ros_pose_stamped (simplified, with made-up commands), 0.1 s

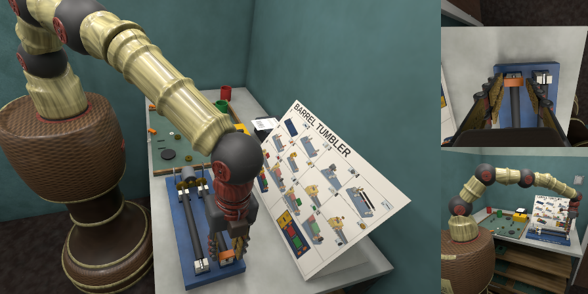R 532 -595 87, 0 0 -100, -99 -13 0, 43. Base. Camera 448 -859 604, 17 77 -62, 98 -18 4
pose: {position: {x: 0.5318, y: -0.5953, z: 0.0872}, orientation: {x: 0.751, y: -0.661, z: 0.000, w: 0.003}}
gripper: {position: 0.0430}
base: {forward: 0.0000, left: 0.0000, turn_left: 0.000}

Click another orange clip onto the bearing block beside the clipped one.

pose: {position: {x: 0.5311, y: -0.5872, z: 0.1218}, orientation: {x: 0.751, y: -0.661, z: 0.001, w: 0.003}}
